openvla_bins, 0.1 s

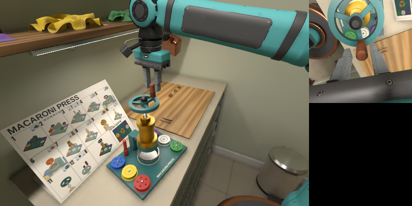R -6 -58 538, 4 85 53, -76 -32 56, 33. Camera 559, -4 -85 -52

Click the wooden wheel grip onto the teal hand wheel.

128 126 127 128 128 128 76
